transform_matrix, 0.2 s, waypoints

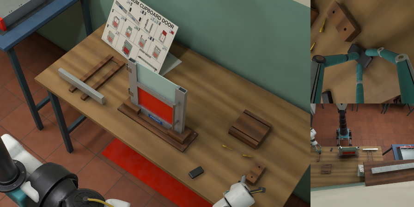R 614 -404 21, 51 17 -84, -80 -26 -54, 22, tips 0 -15 200, 19 4 201, -17 2 201. Base. Camera -183 -604 1569, 48 38 -79, 62 -79 0
matrix: 0.307 -0.804 0.509 0.614 -0.952 -0.259 0.166 -0.404 -0.001 -0.536 -0.845 0.021; gripper: 0.022; thumb: 0.000 -0.015 0.200; index: 0.019 0.004 0.201; middle: -0.017 0.002 0.201
base: 0.000 0.000 0.000

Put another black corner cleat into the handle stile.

matrix: 0.307 -0.804 0.509 0.614 -0.952 -0.259 0.166 -0.404 -0.002 -0.536 -0.844 0.022; gripper: 0.007; index: -0.005 0.000 0.195; middle: 0.006 0.000 0.194
